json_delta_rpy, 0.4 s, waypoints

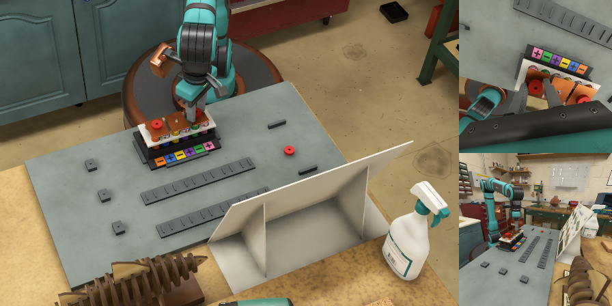R 595 -180 107, 0 0 -100, 67 -74 0, 32. Base. Camera 1774 -478 1411, -61 20 -77, 26 96 5

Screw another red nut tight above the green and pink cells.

{"arm": {"position": {"x": -0.1, "y": -0.3, "z": 0.7}, "rotation": {"roll": -0.3, "pitch": -0.2, "yaw": 59.9}}, "base": {"forward": -0.1, "left": 0.0, "turn_left": 0.0}}
